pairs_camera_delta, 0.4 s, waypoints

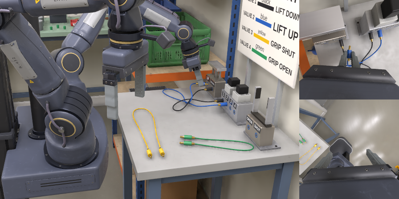R -47 4 800, -1 91 41, -41 37 -83, 110. L 208 -71 1576, 33 87 35, -11 41 -91, 13. Base. Camera 663, 1 -91 -41

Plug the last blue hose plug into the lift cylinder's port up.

R: position x=-1 y=+0 z=-1 rotation rx=+0.0 ry=-0.1 rz=-0.3 | L: position x=-4 y=-8 z=+75 rotation rx=+0.1 ry=-16.6 rz=-7.4 grip=-13 | base forward=+1 left=-1 turn_left=+0.0
